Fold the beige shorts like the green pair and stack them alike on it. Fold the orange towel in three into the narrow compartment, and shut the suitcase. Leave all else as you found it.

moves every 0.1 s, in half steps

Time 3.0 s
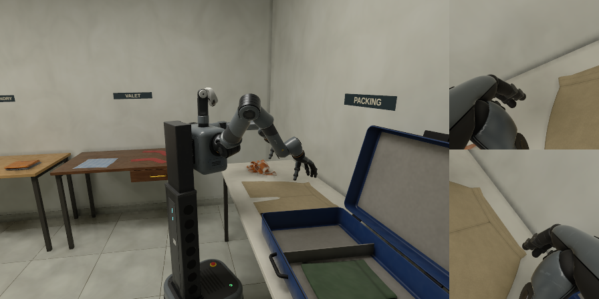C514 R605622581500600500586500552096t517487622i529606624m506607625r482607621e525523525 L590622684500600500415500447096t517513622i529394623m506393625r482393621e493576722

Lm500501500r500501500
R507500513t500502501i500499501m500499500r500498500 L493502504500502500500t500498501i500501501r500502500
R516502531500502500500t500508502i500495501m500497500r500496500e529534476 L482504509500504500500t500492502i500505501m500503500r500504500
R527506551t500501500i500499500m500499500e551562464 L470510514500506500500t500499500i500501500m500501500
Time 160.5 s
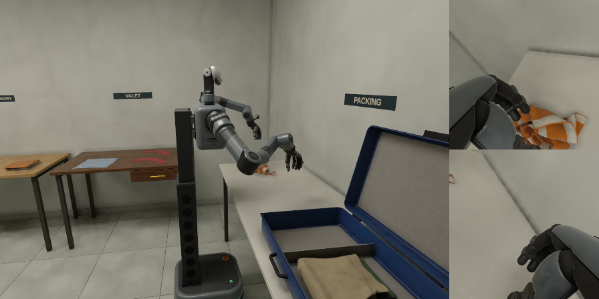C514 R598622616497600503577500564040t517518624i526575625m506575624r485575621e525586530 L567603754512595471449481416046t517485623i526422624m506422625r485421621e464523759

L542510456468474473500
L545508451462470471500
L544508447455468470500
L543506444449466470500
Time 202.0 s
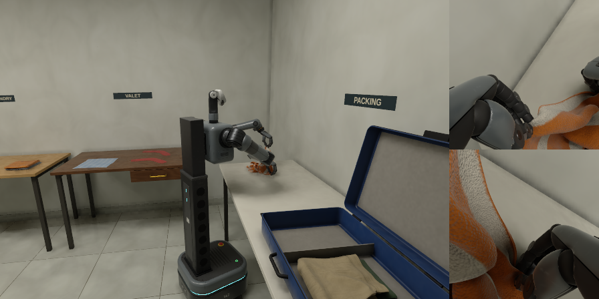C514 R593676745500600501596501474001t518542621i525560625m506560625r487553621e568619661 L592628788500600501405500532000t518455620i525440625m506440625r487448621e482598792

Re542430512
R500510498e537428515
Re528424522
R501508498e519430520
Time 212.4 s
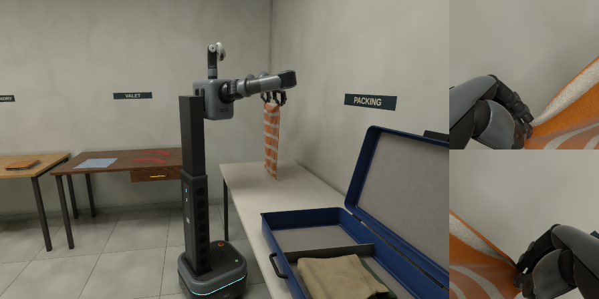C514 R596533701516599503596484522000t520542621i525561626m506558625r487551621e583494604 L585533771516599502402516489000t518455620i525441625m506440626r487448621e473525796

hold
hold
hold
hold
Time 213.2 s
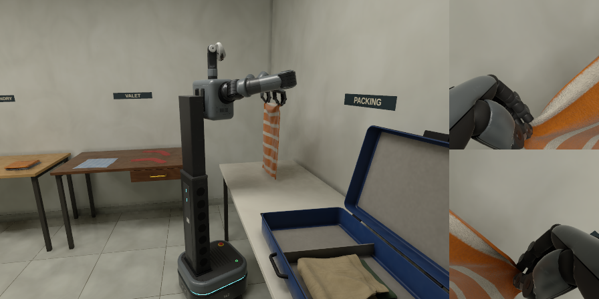C514 R596533701516599503596484522000t520542621i525561626m506558625r487551621e583494604 L585533771516599502402516489000t518455620i525441625m506440626r487448621e473525796

hold
hold
R500498500 L500496500
R506486500 L502486501
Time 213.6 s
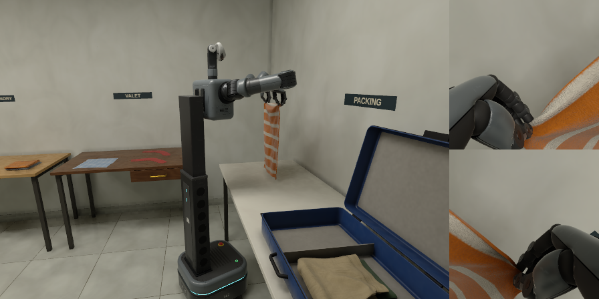C514 R596532701516599503596484522000t520542621i525561626m506558625r487551621e583494604 L585532771516599502402516489000t518455620i525441625m506440626r487448621e473524796

R513472501 L506474500
R515466500 L508468500
R515468500 L510468499
R510482499 L506480500
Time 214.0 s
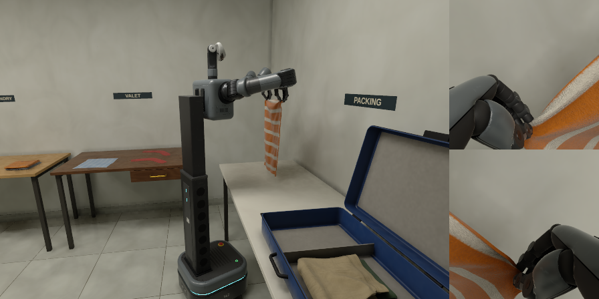C514 R599526701516599503596484522000t520542621i525561626m506558625r487551621e582492603 L587526771516599502402516489000t518455620i525441625m506440626r487448621e476522796

hold
R500498500
R498498500
hold
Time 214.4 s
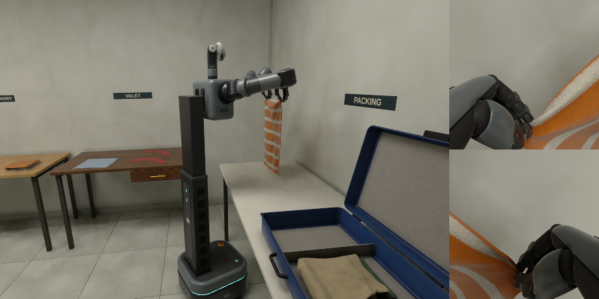C514 R599526701516599503596484522000t520542621i525561626m506558625r487551621e582492603 L587526772516599502402516489000t518455620i525441625m506440626r487448621e477522796

hold
hold
R498500499
hold
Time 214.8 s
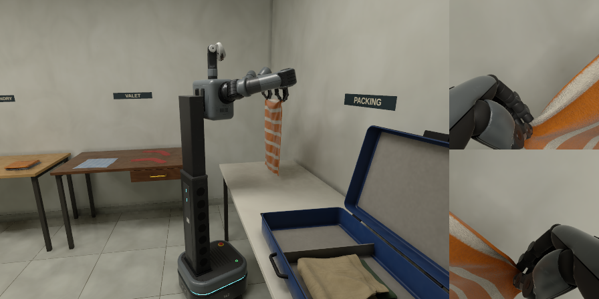C514 R599526701516599503596484522000t520542621i525561626m506558625r487551621e582492603 L587526771516599502402516489000t518455620i525441625m506440626r487448621e477522796

hold
hold
B500500502
B500500508
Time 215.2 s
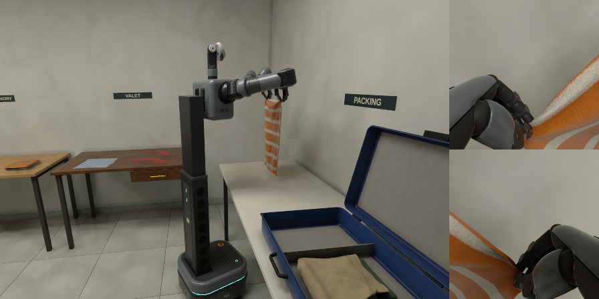C514 R599526701516599503596484522000t520542621i525561626m506558625r487551621e582492603 L586526772516599502402516489000t518455620i525441625m506440626r487448621e477522796

B500500519
R499498502 L499498502 B500500532
R497498505 L495498505 B500500543
R496498507 L493500506500498498500 B500500552
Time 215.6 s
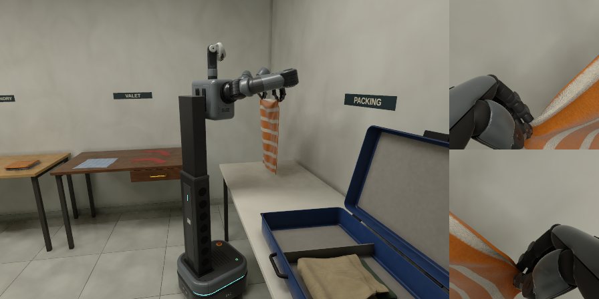C514 R595526714515599505594484531000t520543621i525561626m506558625r487551621e587492613 L576526783516599504404516479000t517455620i525441625m506440626r487448621e466522796

B500500559
L497500503 B500500566
B500500572
B500500577
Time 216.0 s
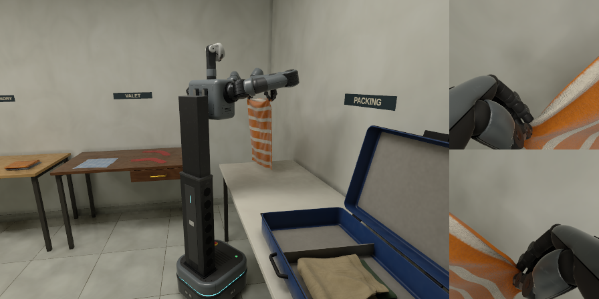C514 R583526738514599508585484549000t521543621i525561626m506558625r487551621e595492636 L550526802515599507410517460000t517455620i525441625m506440626r487448621e441522793

R498500500 L498498499 B500500580
Li498522490 B500500581
B500500581
R498498499 B500500580
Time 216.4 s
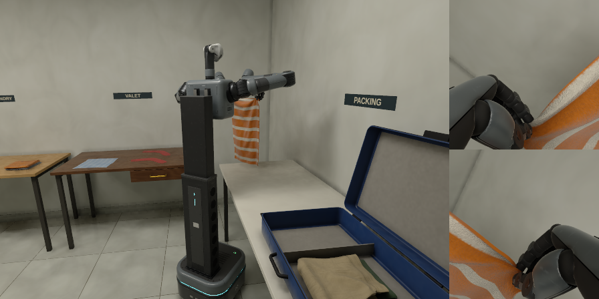C514 R563526763512599511571484568000t521543621i525561626m506557624r487551621e599492667 L515526817513599511422517439000t517455620i525441625m506440626r487448621e412522782

B500500577
B500500572
B500500565
Rm500489495 B500500557
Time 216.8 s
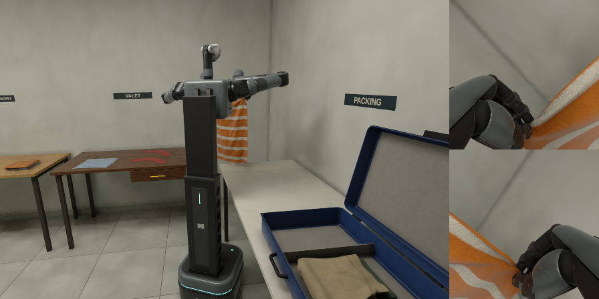C514 R541526780510599513556484582000t522543621i525561626m506557624r487551621e596492695 L483526823511599513436517425000t517455620i525441625m506440626r487448621e389522767

R503500497 L503500497 B500500550
B500500541
L504498499 B500500531
Rt500529484 L504498499 B500500520
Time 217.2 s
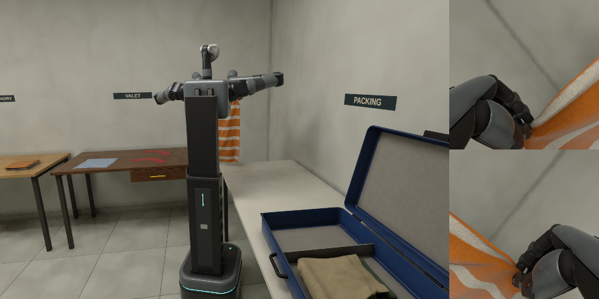C514 R527526787508599514546484587000t522543621i525561626m506557624r487551621e592492711 L465526824509599514445517418000t517455620i525441625m506440626r487448621e377522756

R504498499 B500500508
R506498499 L506500499 B494500501
B482500499
B468500499
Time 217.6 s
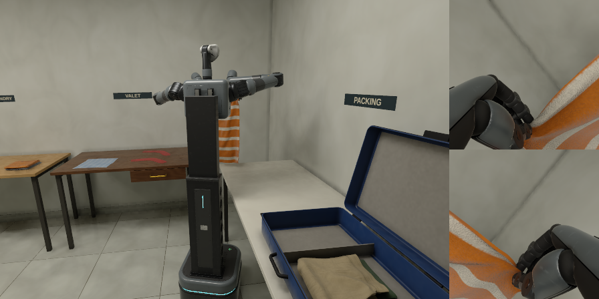C514 R527527785508599514545485588000t522543621i525561626m506557624r487551621e590492709 L465527821509599514446516417000t517455620i525441625m506440626r487448621e375522751

R497494482 B456500499
B446500499
Rm500489495 B440500500
B439500500
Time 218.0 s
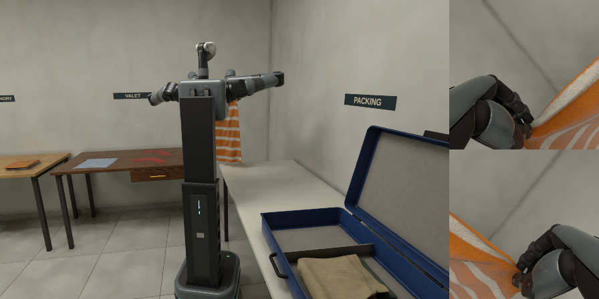C514 R522525759508599514545484588000t522543621i525561626m506556624r487551621e587492687 L460526795509599514446517418000t517455620i525441625m506440626r487448621e371522730

B442500500
B448500500
B459500500
B472500500
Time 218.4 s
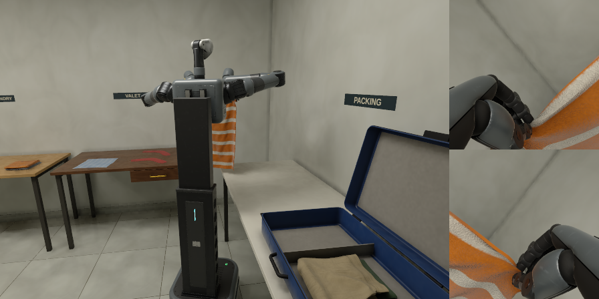C514 R519525738508599515545483588000t522543621i525561626m506556624r487551621e583492665 L457525774509598515446517418000t517455620i525441625m506440626r487448621e368522708

B486500500
B497500497
B501500491
L502504510498502500500 B501500483
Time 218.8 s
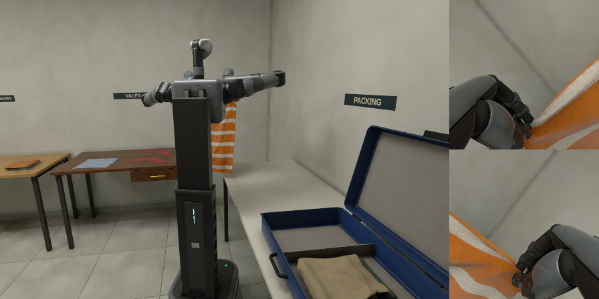C514 R520526737508599514547484587000t522543621i525561626m506556624r487551621e582492661 L458526774509599514445517418000t517455620i525441625m506440626r487448621e368522706

B500500474
B500500465
R503496489 L504494491 B500500458
B500500451
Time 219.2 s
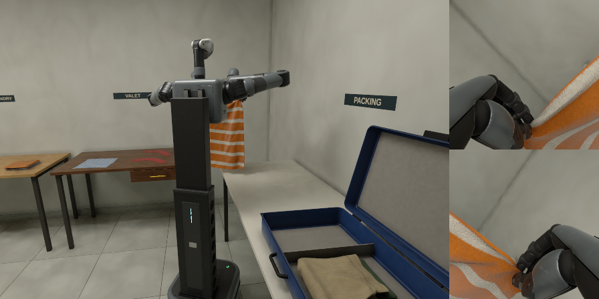C514 R532526729510599513556484582000t522543621i525561626m506557625r487551621e586492649 L475526773511599513436517425000t517455620i525441625m506440626r487448621e377522714

B500500446
L503502503 B500500440
B500500434
R501500498 B500500430
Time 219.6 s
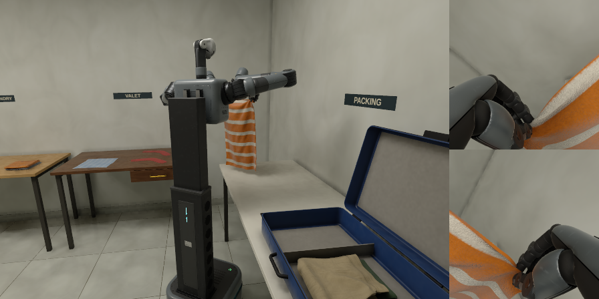C514 R552526715512599511570484570000t521542622i525561626m506557625r487551621e590492627 L504526768513599510423516438000t517455620i525441625m506440626r487448621e395522728

R502498493r500499500 B500500426
B500500421
L501498496 B500500417
R500500498500502500500 B500500416
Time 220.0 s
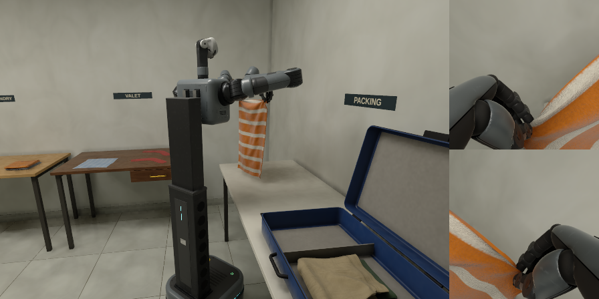C514 R572526690514599508584484552000t520542622i525560626m506557625r487550621e589492597 L538526753515599507411517458000t517455620i525441625m506441626r487448621e422522740

R500500500 B500500415
Ri498475489 B500500415
B500500416
B500500416
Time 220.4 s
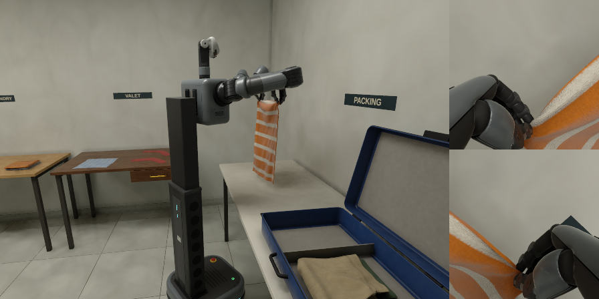C514 R587526661516599504594484529000t519542622i525560626m506558625r487550621e579492566 L570526730516599503403516482000t518455620i525441625m506441626r487448621e454522746

Rt503530484 B500500419
B500500422
Rm500487494 B500500425
B500500428
